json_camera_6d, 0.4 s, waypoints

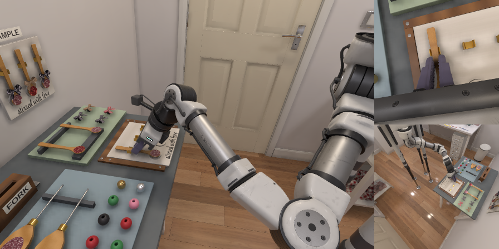R -152 71 629, -60 61 51, 13 -56 82, 10. Base. Camera 452, 7 -82 -57
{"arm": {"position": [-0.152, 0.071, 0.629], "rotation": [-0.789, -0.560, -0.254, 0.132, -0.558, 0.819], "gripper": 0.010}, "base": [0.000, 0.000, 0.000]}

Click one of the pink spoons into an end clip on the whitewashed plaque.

{"arm": {"position": [-0.153, 0.086, 0.640], "rotation": [-0.791, -0.557, -0.252, 0.132, -0.558, 0.819], "gripper": 0.000}, "base": [0.000, 0.000, 0.000]}
